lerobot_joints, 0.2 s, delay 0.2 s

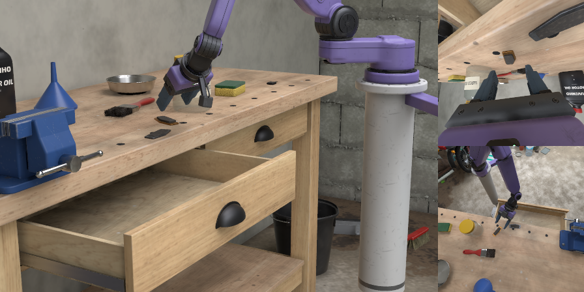R joints 12 -25 40 119 104 -50 -36, 502 -106 942, 23 -71 -67, 92 39 -10, 60. Camera 796 1564 1266, -23 -94 -25, -97 24 -1
{"j1.pos": 11.9, "j2.pos": -25.0, "j3.pos": 39.9, "j4.pos": 118.7, "j5.pos": 104.0, "j6.pos": -50.1, "j7.pos": -35.9, "grip.pos": 64}

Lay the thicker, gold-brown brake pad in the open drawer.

{"j1.pos": 16.0, "j2.pos": -22.9, "j3.pos": 39.5, "j4.pos": 117.4, "j5.pos": 100.1, "j6.pos": -47.6, "j7.pos": -31.6, "grip.pos": 64}
